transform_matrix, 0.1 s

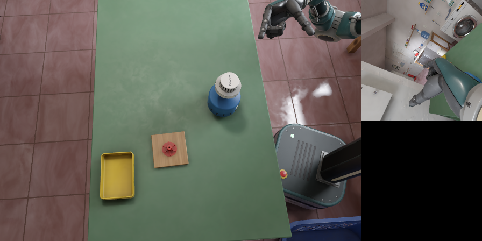R 448 42 330, -35 93 14, 93 37 -10, 72, tips 15 -12 123, 15 105 124, 6 44 79, -10 40 71, -21 38 66. Base. Camera 530 547 915, 12 -33 -94, -94 -35 0
matrix: 0.144 0.926 -0.350 0.448 -0.097 0.365 0.926 0.042 0.985 -0.099 0.142 0.330; gripper: 0.072; thumb: 0.015 -0.012 0.123; index: 0.015 0.105 0.124; middle: 0.006 0.044 0.079; ring: -0.010 0.040 0.071; little: -0.021 0.038 0.066
base: 0.000 0.000 0.000

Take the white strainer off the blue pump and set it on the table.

matrix: 0.142 0.926 -0.350 0.448 -0.096 0.365 0.926 0.042 0.985 -0.098 0.141 0.330; index: 0.015 0.104 0.124; middle: 0.006 0.044 0.075; ring: -0.010 0.040 0.066; little: -0.021 0.039 0.060
